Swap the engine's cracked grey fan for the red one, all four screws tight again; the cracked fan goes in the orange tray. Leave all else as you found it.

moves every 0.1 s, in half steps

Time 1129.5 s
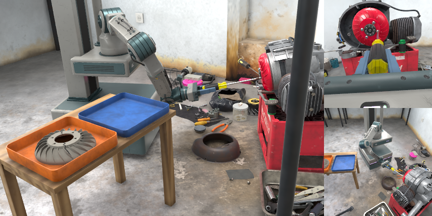C524 R555644630597481487487503401031e474581596

R508496503
hold
hold
hold
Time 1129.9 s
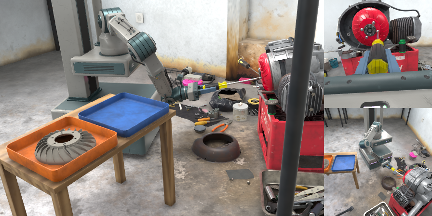C524 R555644631597482486486503401031e474581596

R503498502541494493500
R504496505581486490500
R504496505605482485500
R502494504605480485500
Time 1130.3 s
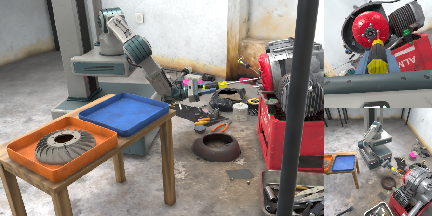C524 R555644631597482486493537407031e469584594

R502494504606480484500
R502494504605480485500
R502494501606482484500e451536495
R502492501605480483500
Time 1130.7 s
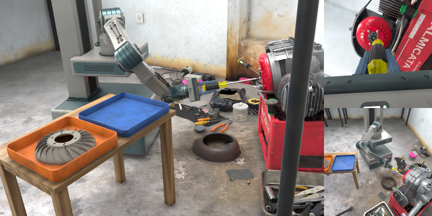C524 R555643632597482486512593465031e459590592

R501492498605480483500
R501492498603482484500
R500492497603482484500
R501494496598482485500
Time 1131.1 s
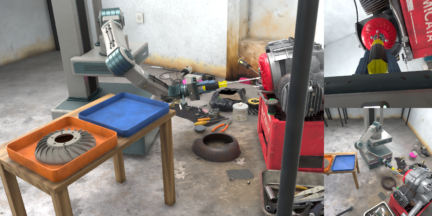C524 R555642632597483486521590537031e450595592

R502496497565488488500
R501496498528496494500
R493498502
R486500502493502499500
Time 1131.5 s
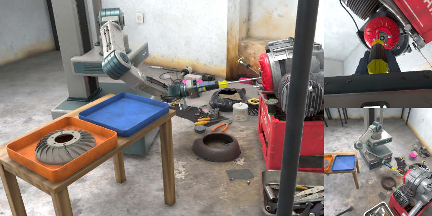C524 R555641632597483486522574563031e447597592

R488504503456510504500
R496504505416516511500
R502504504392520515500e538478499
R502504501389522515500
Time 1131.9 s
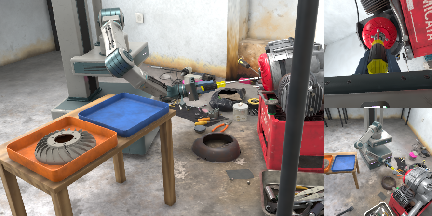C524 R553642632597481486521596519031e451595592

R500504500389522515500
R502504501388520517500
R501504498388520517500
R501506498389522515500
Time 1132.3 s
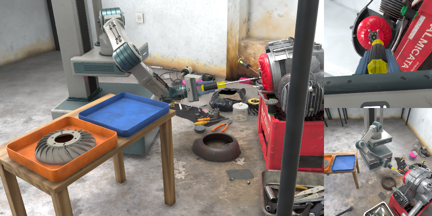C524 R553643632597482486508583444031e460589592

R501504496389522515500
R501502496389522515500
R501500496388522517500
R500502497388522517500
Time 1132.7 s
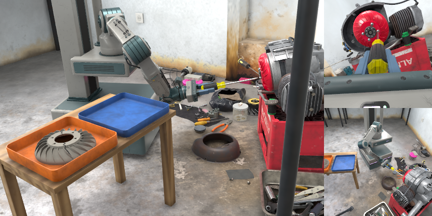C524 R553644631597482486490520403031e470583594

R499500494388522517500
R499498494397520516500
R500498497433512508500
R501498498472506504500
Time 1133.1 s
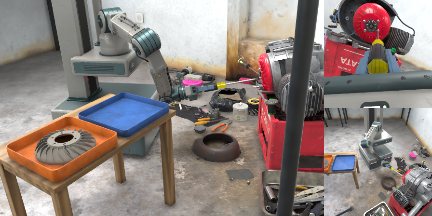C524 R553644631597482486479457412031e480577598

hold
hold
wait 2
R502502501
R504502501
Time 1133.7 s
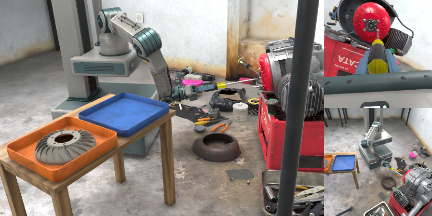C524 R553644630597482485478452415031e480577598

R507500501
R508498499
R508498499
R500500500
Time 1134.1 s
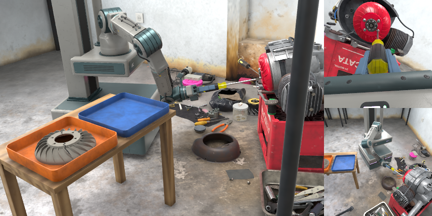C524 R554644631597482485478452415031e480578599

R500498500
hold
hold
hold
hold
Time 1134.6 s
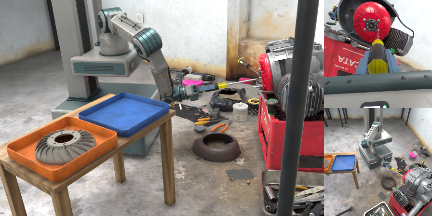C524 R554644631597482485478452415031e480577599

R498496496456506504500
R496494492419512510500
R501494493431510507500
R504496495472506504500
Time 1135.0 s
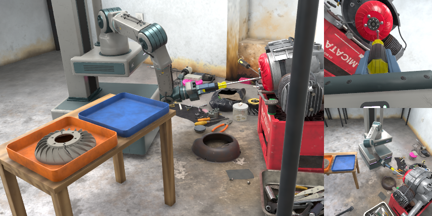C524 R554643629597481487477422441031e486574601

R503500500
R503500502
hold
R503502502
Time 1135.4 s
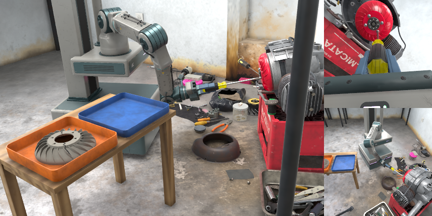C524 R554643630597481487477422442031e486574602

R505502504
hold
R505502504
R505502504
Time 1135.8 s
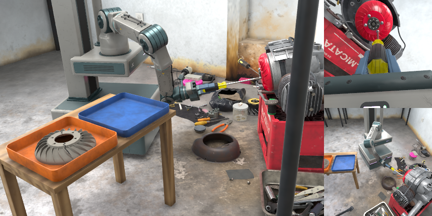C524 R554644630597480486476422442031e486575602

R504502505
R504500505
R503498500
R505496496
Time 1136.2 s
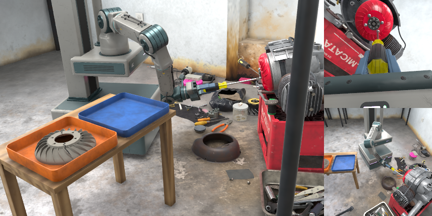C524 R555644630597481485476422442031e487575602

R504496495
hold
hold
R504500501543492493500
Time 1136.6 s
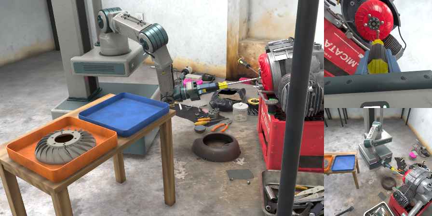C524 R555643630597481486477423441031e486574602

R503500502585482488500
R504500505611478485500
R504498505611478485500e444530474
R504498505612478483500
